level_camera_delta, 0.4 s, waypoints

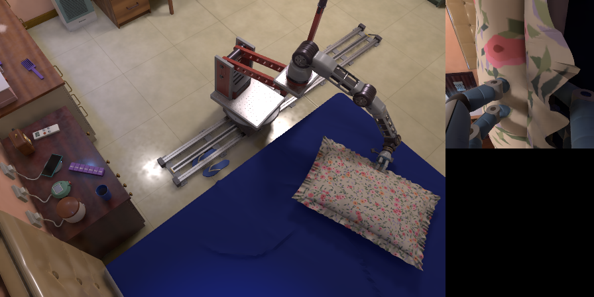R 980 1798 792, -52 15 -84, 9 99 12, 20, tips 18 -13 143, 18 23 146, -18 22 146, -18 -13 144. Base. Camera 1819, 2 88 47, 100 -2 0

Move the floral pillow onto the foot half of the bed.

R497502497501500500557t500466503i500524501m500524501r500462502 B500500500
